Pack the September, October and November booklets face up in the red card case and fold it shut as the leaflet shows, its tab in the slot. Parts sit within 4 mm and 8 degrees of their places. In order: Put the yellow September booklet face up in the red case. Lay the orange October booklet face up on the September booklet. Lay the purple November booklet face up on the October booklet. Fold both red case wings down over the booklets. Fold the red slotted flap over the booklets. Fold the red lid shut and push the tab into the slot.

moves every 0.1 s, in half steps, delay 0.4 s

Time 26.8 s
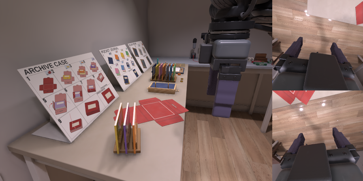C521 R588536415500600500531500595094e676489430 L546537323500600500532500595094e636489320

hold
B502500501
B509499504
B518497508
B527495512
B534494515
B542494518
B549493521
B555492524
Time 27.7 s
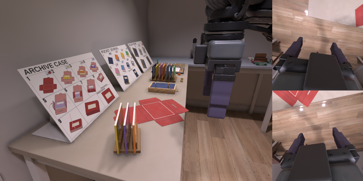C521 R579536416500600500529500596094e669489433 L540537323500600500529500596094e631489322

B559492527
B563492528
B566491529
B567490530
B567490530
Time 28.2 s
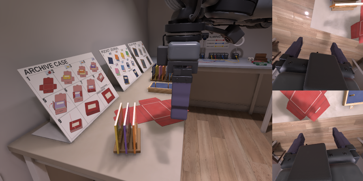C521 R552536418500600500521500598094e638489443 L520537322500600500521500598094e611489329

B566491529
B564491528
B561492527
B557492526
B552493523
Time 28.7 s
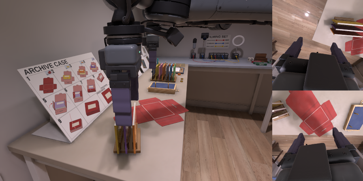C521 R513536416500600500510500600094e597489451 L493537318500600500510500600094e582489335

B546493520
B539494517
B531495514
B523496511
B515498507
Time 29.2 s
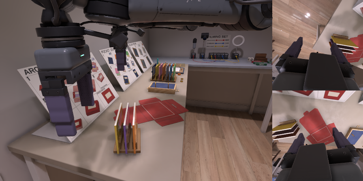C521 R482536412500600500500500600094e562489454 L471537312500600500500500600094e558489338

hold
hold
hold
hold
hold
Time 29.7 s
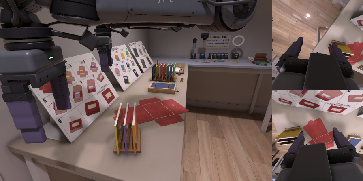C521 R471536409500600500497500600094e549489455 L464537309500600500497500600094e549489338

hold
R512508509500484500490
R526516517500468500500
R531518521500464500500
R530516519500464500500
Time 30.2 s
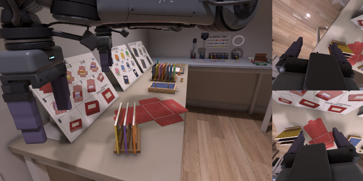C521 R471536409500600500497500600094e549489455 L464537309500600500497500600094e550489338

R527518518500464500500
R530520519500464500500
R530518519500464500500
R529516520500464500500
R529518520500464500500
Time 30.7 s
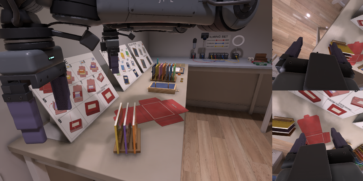C521 R479540414500600500464500593084e557492458 L464537309500600500497500600094e550489338

R530518519500464500500
R530518519500466500500
R529518520502466499500
R529518520502464499500
R527516518500464500500
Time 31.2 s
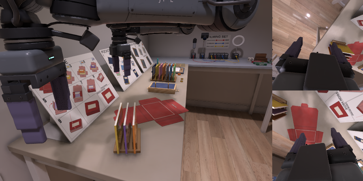C521 R487545420500600500434500575084e566494462 L464537309500600500497500600094e550489338

R530518519499464498500
R530518519500464500500
R530518519500464500500
R529518520500464500500
R527518518500464500500
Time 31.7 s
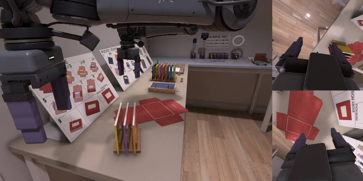C521 R496551426500600500411500545084e574494466 L464537309500600500497500600094e550489338

R529516520500464500500
R530516519500466500500
R530518519500466500500
R530518519500464500500
R529518520500464500500
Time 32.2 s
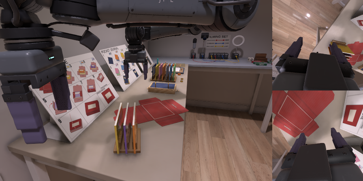C521 R503555431500600500401500515084e580494471 L464537309500600500497500600094e550489338

R527520518499464498500
R527520518499466498500
R524528516500470500500
R522538513500474500500
R515552510500482500500
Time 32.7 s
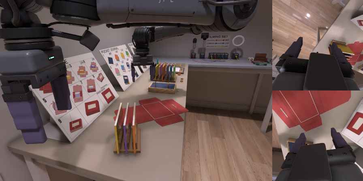C521 R512561437500600500403500478084e585494478 L464537309500600500497500600094e550489338

R508562505500490500500
R505570504500496500500
R503572501500498500500
R501566502
R498556501
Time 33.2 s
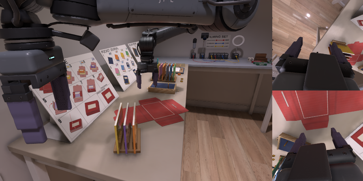C521 R517573439500600500408500461084e578491493 L464537309500600500497500600094e550489338

R500544500
R500530500
R500514500
hold
hold
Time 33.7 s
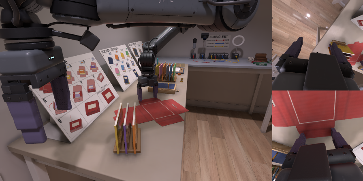C521 R517590440500600500408500460084e569491495 L464537309500600500497500600094e550489338

R519510505500516500500
R536510509500532500500
R550510510500536500500
R555510506500538500500
R551510504500538500500
R550510502500538500500
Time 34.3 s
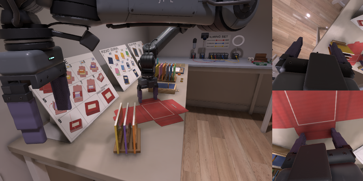C521 R519590441500600500404500471083e572491496 L463537309500600500497500600094e550489338

R548510499500538500500
R545510494500538500500
R544510492500538500500
R543510490500538500500
R541510487500540500500
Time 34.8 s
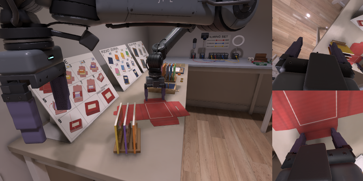C521 R529590442500600500400500505083e584490497 L464537309500600500497500600094e550489338

R539510483500540500500
R536510483500538500500
R533510480500538500500
R530510477500538500500
R526510477500538500500
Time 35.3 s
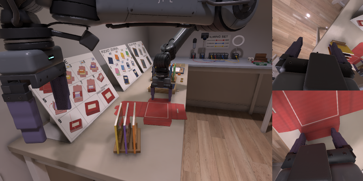C521 R538590440500600500408500540083e593489495 L464537309500600500497500600094e550489338

R523510477500538500500
R519510474500540500500
R514510473500540500500
R511510472500538500500
R510510473500538500500
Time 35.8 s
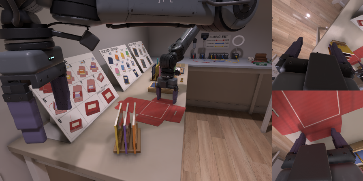C521 R543590436500600500425500566084e598489490 L464537309500600500497500600094e550489338

R506510475500536500500
R503510482500524500500
hold
hold
hold
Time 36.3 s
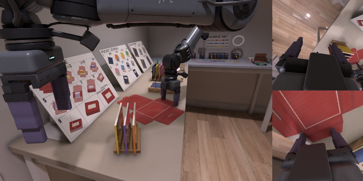C521 R545590429500600500455500590084e601489483 L464537309500600500497500600094e550489338

R505510485500516500500
R506510475500530500500
R505510478499522498500
R505510490
R507510496500502500500
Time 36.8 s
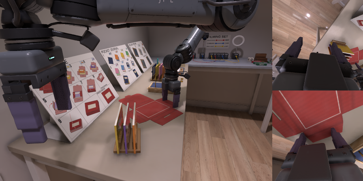C521 R546590427500600500465500594084e602489481 L464538309500600500497500600094e550489338

R507510496500502500500
hold
R504506495499500498460 L505502501500502500460
R497484490496496500460 L531510516500516500460
R485460483491492505460 L557518533500530500460
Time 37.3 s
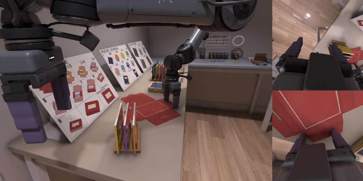C521 R546590426499600500471500596084e602490479 L464537309500600500497500600094e550489338

R471460480486486511500 L569524545500534500461
R462474472482480513460 L568524543500536500500
R457480468480480514463 L567522541500538500500
R455480469479480515500 L567522541500536500500
R456482470480478517500 L568524543500536500500
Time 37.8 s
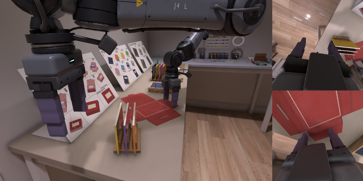C521 R541584422494599492463506593048e604489480 L476541317500600500519500598054e560492343

R455484469480476517500 L568524543502536499500
R453484465479476515500 L568522543502534499500
R456486466479478515500 L565524545500534500500
R456486466480478517500 L560526550499532498500
R457486468479476515500 L557528552499528498500
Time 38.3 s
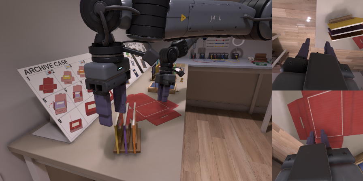C521 R530579414485595473445514582018e604489479 L493547327500600500549500587050e580494351

R454486467479476515500 L548530557500526500500
R457486468479476515500 L545532564502522499500
R457486468479476515500 L540534570502518499500
R455488469480478517500 L532538576501514502500
R457488468480478517500 L526540582501512502500
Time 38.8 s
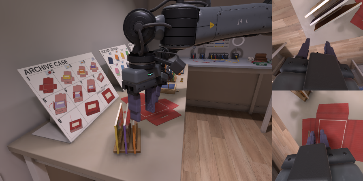C521 R518575404480585451425519564018e596492477 L509554342500600499572500569050e598492351

R462490467479476515500 L523540584500510500500
R458490469479476515500 L519542589502506499500
R458488469479476515500 L519542589502506499500
R460488468479476515500 L519542589500506500500
R460490468479478515500 L518542587500506500500
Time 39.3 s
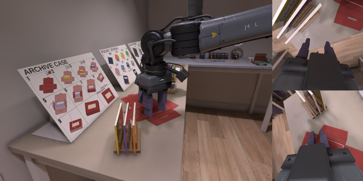C521 R506572395481570431411517541018e581494477 L518565363500600499581501559050e603491338

R458490469479478515500 L519542589503506501500
R461490470480476517500 L518540585503506501500
R465490472482478516500 L509524550500504500500
R469490472482480513500
R477492481488486507500 L502500499
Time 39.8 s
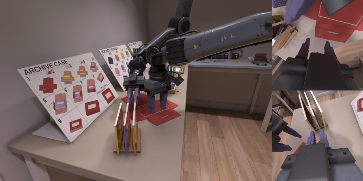C521 R494568385491549414401508515018e558493473 L524578390500600500584500554050e591493335

hold
R500504504500498500500
R504504502500500500500
hold
hold
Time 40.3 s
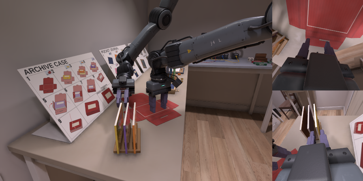C521 R487566381498539408400500502018e535484465 L525580395500600500585500553050e588493337

R501502497
R500506484
R501512471
R501514467e460466445
R499514471502500499496e476474452
